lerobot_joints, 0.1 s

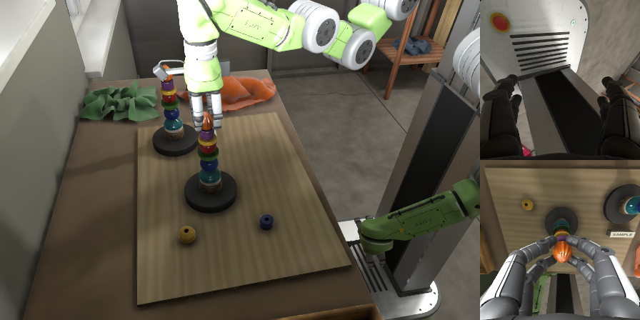R joints -27 52 55 12 76 -165 -171, 587 64 1039, 0 1 -100, 7 -100 -1, 12, tips 18 -11 147, 18 17 147, -18 19 147, -18 -13 147. L joints -10 -53 41 67 58 -88 108, 88 67 508, -33 -46 -82, 4 -88 48, 126, tips 18 74 147, 18 -74 147, -18 -74 147, -18 74 147. Torso joints 610. Base. Camera 624 698 1489, -13 -74 -66, -99 17 0
{"right_j1.pos": -27.2, "right_j2.pos": 52.0, "right_j3.pos": 55.1, "right_j4.pos": 11.6, "right_j5.pos": 75.6, "right_j6.pos": -165.1, "right_j7.pos": -171.4, "right_grip.pos": 10, "right_thumb_x.pos": 18.5, "right_thumb_y.pos": -11.5, "right_thumb_z.pos": 146.8, "right_index_x.pos": 18.4, "right_index_y.pos": 16.9, "right_index_z.pos": 146.8, "right_middle_x.pos": -18.4, "right_middle_y.pos": 18.6, "right_middle_z.pos": 147.4, "right_ring_x.pos": -18.4, "right_ring_y.pos": -13.1, "right_ring_z.pos": 146.7, "left_j1.pos": -9.7, "left_j2.pos": -53.0, "left_j3.pos": 40.5, "left_j4.pos": 66.7, "left_j5.pos": 57.6, "left_j6.pos": -87.5, "left_j7.pos": 107.8, "left_grip.pos": 100, "left_thumb_x.pos": 18.4, "left_thumb_y.pos": 74.0, "left_thumb_z.pos": 146.6, "left_index_x.pos": 18.4, "left_index_y.pos": -74.1, "left_index_z.pos": 146.5, "left_middle_x.pos": -18.4, "left_middle_y.pos": -74.1, "left_middle_z.pos": 146.5, "left_ring_x.pos": -18.4, "left_ring_y.pos": 74.1, "left_ring_z.pos": 146.5, "t1.pos": 609.7, "forward.pos": 0.0, "left.pos": 0.0, "turn_left.pos": 0.0}

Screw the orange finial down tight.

{"right_j1.pos": -27.2, "right_j2.pos": 52.3, "right_j3.pos": 56.8, "right_j4.pos": 8.7, "right_j5.pos": 71.6, "right_j6.pos": -160.9, "right_j7.pos": -161.3, "right_grip.pos": 2, "right_thumb_x.pos": 18.5, "right_thumb_y.pos": -7.5, "right_thumb_z.pos": 144.8, "right_index_x.pos": 18.4, "right_index_y.pos": 6.9, "right_index_z.pos": 143.8, "right_middle_x.pos": -18.4, "right_middle_y.pos": 8.6, "right_middle_z.pos": 144.4, "right_ring_x.pos": -18.4, "right_ring_y.pos": -7.1, "right_ring_z.pos": 143.7, "left_j1.pos": -9.7, "left_j2.pos": -53.0, "left_j3.pos": 40.5, "left_j4.pos": 66.8, "left_j5.pos": 57.6, "left_j6.pos": -87.5, "left_j7.pos": 107.8, "left_grip.pos": 100, "left_thumb_x.pos": 18.4, "left_thumb_y.pos": 74.0, "left_thumb_z.pos": 146.6, "left_index_x.pos": 18.4, "left_index_y.pos": -74.1, "left_index_z.pos": 146.5, "left_middle_x.pos": -18.4, "left_middle_y.pos": -74.1, "left_middle_z.pos": 146.5, "left_ring_x.pos": -18.4, "left_ring_y.pos": 74.1, "left_ring_z.pos": 146.5, "t1.pos": 609.7, "forward.pos": 0.0, "left.pos": 0.1, "turn_left.pos": 0.0}
